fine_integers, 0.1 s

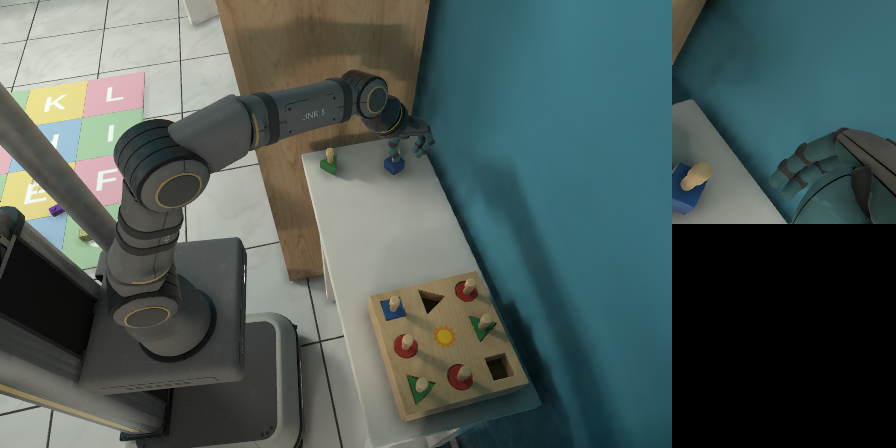R 532 241 102, 0 0 -100, 97 26 0, 32, tips 12 17 104, 20 62 106, 5 61 105. Base. Camera 355 -315 725, 3 55 -84, 100 -10 -3
53229,24126,10235,19068,24922,-18,3164,1244,1719,10438,1986,6165,10569,529,6123,10507,0,0,0

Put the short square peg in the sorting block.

52376,28782,8883,18567,25396,-15,3158,1258,1695,10440,1981,6223,10564,524,6101,10502,-14,6,0
